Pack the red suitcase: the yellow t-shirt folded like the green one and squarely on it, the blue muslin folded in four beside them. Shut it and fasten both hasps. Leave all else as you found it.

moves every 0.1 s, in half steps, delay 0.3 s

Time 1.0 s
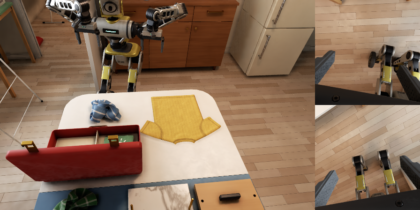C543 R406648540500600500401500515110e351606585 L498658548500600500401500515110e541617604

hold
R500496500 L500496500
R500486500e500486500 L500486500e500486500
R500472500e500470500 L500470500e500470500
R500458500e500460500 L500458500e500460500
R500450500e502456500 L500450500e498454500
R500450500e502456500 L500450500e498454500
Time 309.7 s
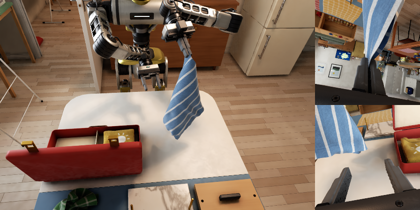C543 R506660456528532410405500470060e454604456 L535594424537551422590500544002e583583480

R548498510496502498500e519538519 L494500496502488500500e480480491
R546498508494502498500e519536519 L496500496500488500500e484470497
R544498505494502498500e517534519 L496500496500490500500e484472497
R540498505e513534518 L496500496502490500500e486476498
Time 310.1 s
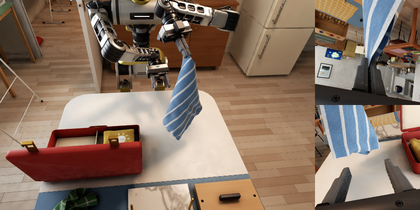C543 R518659459526528408404501473060e460612460 L534594423546552428585500553002e578580477

R536496505496500500500e511532518 L496498496502492502500
R530498503496500500500e509528518 L496498498500492500500e488484498
R518500503e506516510 L498500500500496500500e492486500
R506500502 L500500500
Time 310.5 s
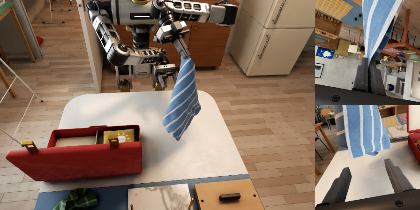C543 R526659460525525407403500474060e463620464 L533594422550553431581500558002e575575477

hold
hold
hold
hold
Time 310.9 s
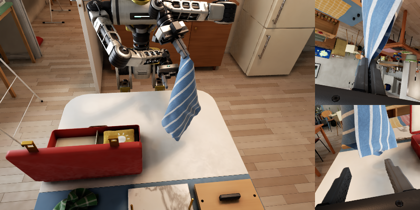C543 R528659460525524406403500474060e464622466 L533594422551553432580500560002e574573477

hold
hold
hold
hold
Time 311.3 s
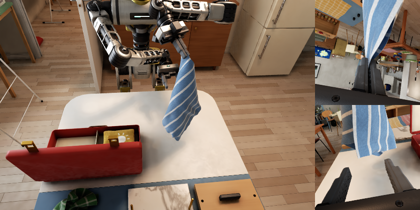C543 R528659460525524406403500474060e464622466 L533594422551553432580500560002e574573477

hold
hold
hold
hold
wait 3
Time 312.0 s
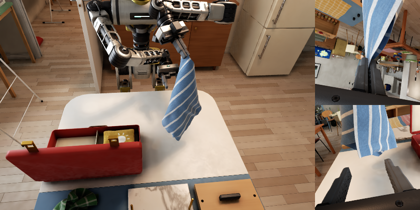C543 R528659460525524406403500474060e464622466 L533594422551553432580500560002e574573477

hold
R506500496500506500500
R514500494498510500500e510518514
R518502491498510500500e509524518
R516502487498512500497e511520518
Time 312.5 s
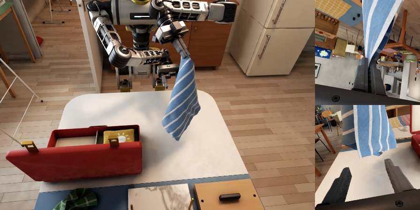C543 R529659459524524406403500476060e464622466 L533594422551553432580500560002e574573477

R517502483498514500500e511522520
R515504480500512500500e505528520
R508502488500508500500e491540520
R504502496e481550523
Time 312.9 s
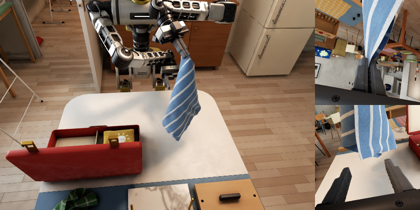C543 R532659457515523404401500485057e467627470 L533594422551553432580500560002e574573477

Re475554527
R498500500e473554529
Re475554535
Re479552539
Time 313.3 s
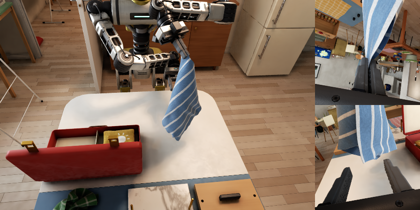C543 R534659455511523403401500489057e464637476 L533594422551553432580500560002e574573477

Re480550545
Re482546549
R502500500e488540552
R504502490498506500500e503522538
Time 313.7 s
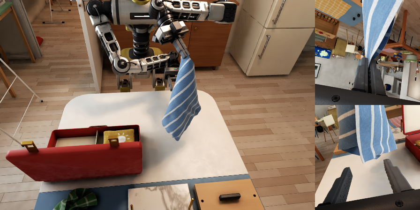C543 R534659455511523403401500489057e459649484 L533594422551553432580500560002e574573477

R507504478498512500496
R509506470498512500500
R507506468498508498496
R503506468500504498500
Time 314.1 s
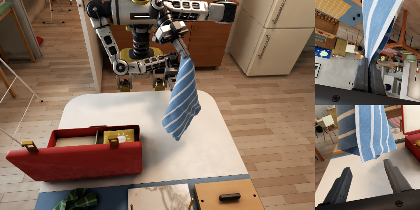C543 R534660453508523403400500492057e460654493 L533594422551553432580500560002e574573477

R499506468500502500496
R499508468
R497508470
R497504482
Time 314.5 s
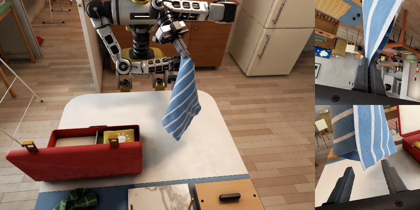C543 R535661446503522402400500497045e462652492 L533594422551553432580500560002e574573477

hold
hold
R502500500500500500460
R500500500500500500460
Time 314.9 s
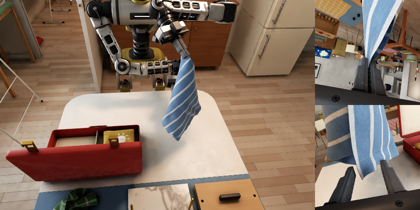C543 R535662441503522402400500497045e461652490 L533594422551553432580500560002e574573477

R500500500500500500460
R500500500500500500488
hold
hold
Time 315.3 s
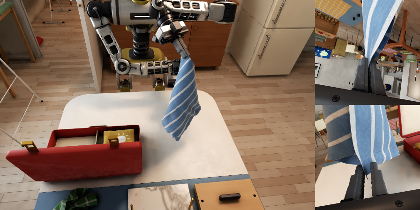C543 R535662441502522402400500498002e461652490 L533594422551553432580500560002e574573477

hold
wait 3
R492498500504494504500 L508498500502496504500
R484496499506490510500 L516496503502492510500e512490510
R478492499508488512500 L520496507502492512500e516486515
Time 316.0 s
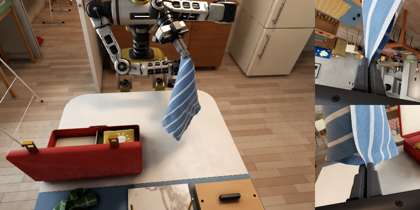C543 R535662441503522402400500497002e461652490 L533594422551553432580500560002e574573477

R478490501508486512500 L520496509502492512500e518488515
R476490501508486512500 L522496509504490514500e518490515
R474488499508486514500 L524498509504490514500e519488519
R474486501509484516500 L524498511503488516500e521488521
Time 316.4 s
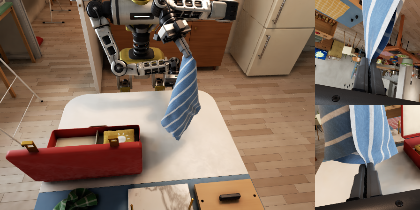C543 R531661441509527404401494489002e454653487 L536594423550557435577504564002e577571479

R474486503509482516500 L524498513503488516500e521484523
R472484503509482516500 L524500515503488516500e521482525
R470484503509482518500 L525502517503488518500e523482529
R470482505511482518500 L525504519503488518500e525484531
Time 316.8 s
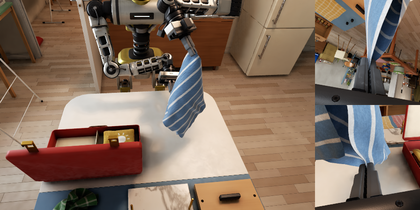C543 R526658442517534408404484477002e445653482 L541593425548564441571511570002e582568484

R470480507511480518500 L525506521503486518500e523486531
R470478505511480518500e467482473 L523508521503486520500e525488531
R470480507511480520500e469478473 L523508523503486520500e525490533
R470478507511480520500 L525510525505486520500e527492535
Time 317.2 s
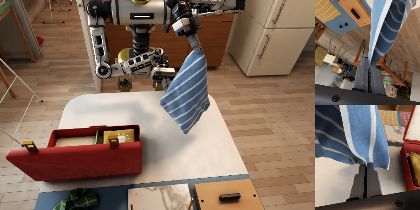C543 R519654443524544414411474462002e437651477 L547594429544572447562519576002e587565490

R470478509513478520500 L523514527505486520500e527502531
R472476509513478520500 L521516527503486520500
R472476511511478520500 L521518529503486520500
R472476513511478520500 L519520531505486520500
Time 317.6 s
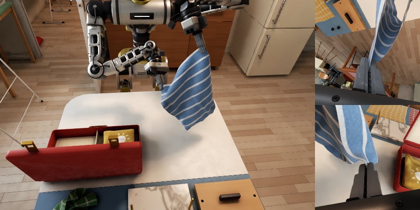C543 R512650445530555422423466446002e430646472 L552596434538580453550525583002e593564497

R474474513513478520500 L517522531505486522500
R474474511513478520500 L517524531503484522500
R476476513511478520500 L517526533503484520500
R477476515511480520500e495464474 L513526534505486520500
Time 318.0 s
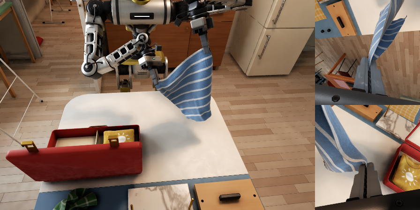C543 R505643448533569435442461429002e427642468 L557601441528587460535530589002e599568503

R479476515513480520500e491450466 L511528534505488520500
R480476513513480518500e489446468 L511528532503486518500
R482478513511480518500e489448472 L509530532503486518500
R483478515511480518500e491446474 L507530532503488518500
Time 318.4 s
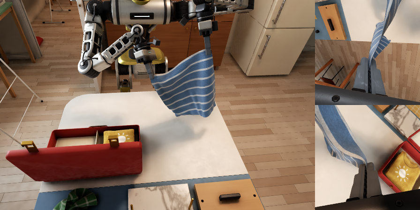C543 R501639450532578445458460419002e425634462 L559606448519592465522531593002e605574511

R483478515511480518500e489444476 L507530532505488518500
R485480516511482516500e493446480 L505530532505488518500
R487480516509482516500e499448484 L501528532503488516500
R490480514509484516500e495448484 L501528530503490516500
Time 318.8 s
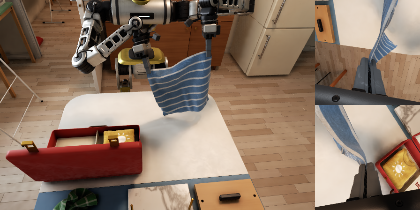C543 R496633454527587459479463409002e423622456 L562613456508595469506530595002e609579519

R490482514510484514500e494448488 L501528528503490516500
R492484514510484514500e496450490 L501526526504490514500
R494484514508486512500e496448492 L499524526502490512500
R494484512508488512500e500458494 L499524526502492512500
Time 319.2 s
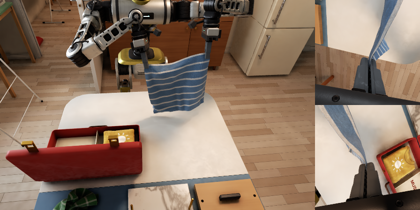C543 R494629457521592467493468406002e422610453 L562619462500596472496528596002e612585527

R496484512508488510500e504470496 L499520522502492510500
R498492506504492506500e502484498 L500512512502496506500
R500498502
hold
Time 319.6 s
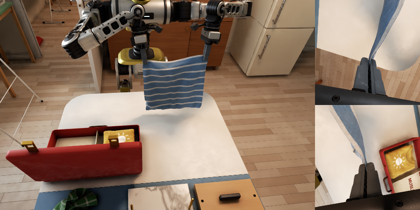C543 R492625460515596475507474404002e422601452 L562624468492596473486526596002e613589534

hold
hold
hold
hold
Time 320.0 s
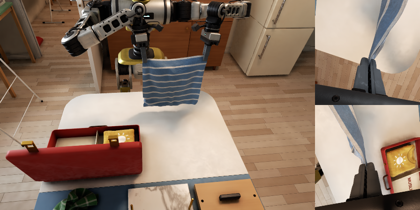C543 R492625460515596476509474404002e422600451 L562625468491596473486525596002e613589535

hold
hold
hold
hold
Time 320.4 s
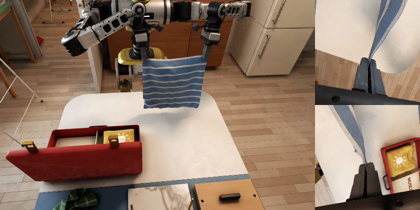C543 R492625460515596476508474404002e422600451 L562625468491596473486525596002e613589535

hold
hold
hold
hold
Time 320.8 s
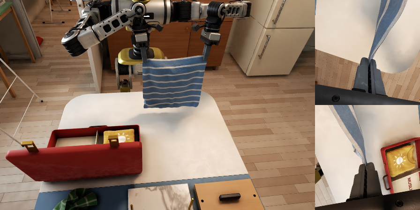C543 R492625460515596476508474404002e422600451 L562625468491596473486525596002e613589535

hold
hold
hold
hold
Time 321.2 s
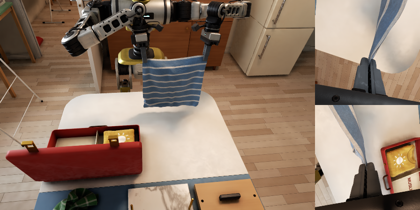C543 R492625460515596476508474404002e422600451 L562625468491596473486525596002e613589535

hold
hold
hold
hold
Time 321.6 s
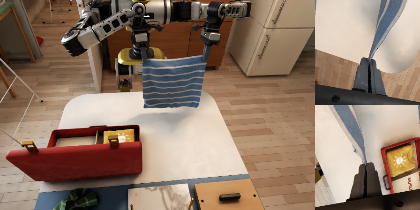C543 R492625460515596476508474404002e422600451 L562625468491596473486525596002e613589535

hold
hold
hold
hold
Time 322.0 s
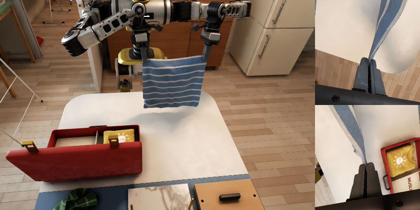C543 R492625460515596476508474404002e422600451 L562625468491596473486525596002e613589535

hold
hold
L500500502
R498500508504500500500 L500500508504500500500
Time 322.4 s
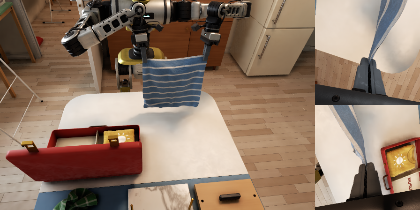C543 R492625460515596476508474404002e422600451 L562625468491596473486525596002e613589535

R497500516510498502500e498488500 L499500516508500502500
R497502520512498502500e494484500 L499500520512502502500
R495502520512500500500e490488500 L499502524514502500500
R495502524514498500500e492494500 L497504524514502500500
R495502526516498503500e496492500 L497504526514502502500
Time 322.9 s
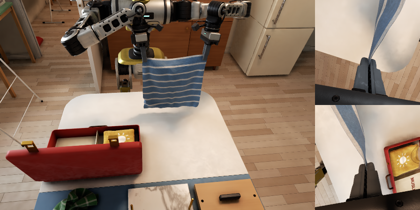C543 R492625464514597482509481402002e421599451 L561625472490597480486519597002e613588535

R497504526516498503500e494492500 L497504528514502502500
R497508528516498501500e494492502 L499508530516502501500
R497514528516498501500e490490502 L497514528516500501500e500504498
R497522522514498502500e488490500 L497522522514500502500
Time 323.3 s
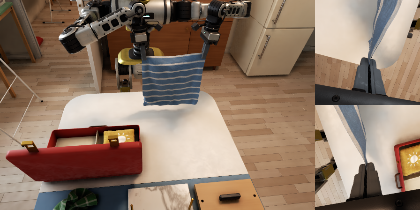C543 R491626468513599492511491401002e420597451 L561626477489599489488510599002e613589535

R500528498 L500528498508502502500
R503530472502500500500 L505530472
R503536460 L503536460
R503536458 L503536458
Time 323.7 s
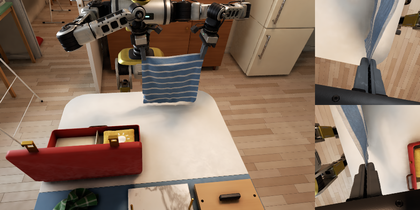C543 R491630472512599501512500401002e418596452 L561630480488599498488500599002e613591535

R505536460500500500500 L505536458
R505536460 L505536458e495494470
R505536458 L505536458
R503536456 L505536458
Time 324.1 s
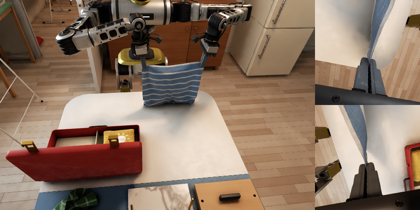C543 R492639462512599502512500401002e416601452 L562639470488599499489500599002e613590529

R505538456 L505538458
R505536456 L505536456
R505538458 L505536456
R505536456 L505536456
